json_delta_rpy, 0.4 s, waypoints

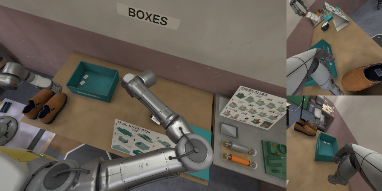R 557 -294 357, 0 0 -100, 50 87 0, 46, tips 13 19 134, 25 82 136, 6 82 136, -12 82 131. L 471 243 210, 5 19 -98, -21 96 18, 101, tips 9 8 133, 25 -109 135, 7 -110 135, -11 -110 131. Base. Camera 178 -417 1062, 46 3 -89, 23 -97 9

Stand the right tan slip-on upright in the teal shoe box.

{"right": {"position": {"x": -0.6, "y": 0.2, "z": 0.5}, "rotation": {"roll": 0.0, "pitch": -0.1, "yaw": 0.0}, "thumb": {"thumb_x": -0.2, "thumb_y": 0.0, "thumb_z": 0.0}, "middle": {"middle_x": 0.0, "middle_y": 0.1, "middle_z": 0.2}, "ring": {"ring_x": 0.0, "ring_y": -0.7, "ring_z": -0.1}}, "left": {"position": {"x": -64.8, "y": 28.4, "z": -10.8}, "rotation": {"roll": -1.1, "pitch": 4.7, "yaw": -12.7}, "thumb": {"thumb_x": -0.3, "thumb_y": -0.2, "thumb_z": 0.0}, "middle": {"middle_x": 0.0, "middle_y": -0.2, "middle_z": 0.0}, "ring": {"ring_x": 0.0, "ring_y": -0.4, "ring_z": -0.1}}, "base": {"forward": 0.2, "left": -0.1, "turn_left": 0.0}}
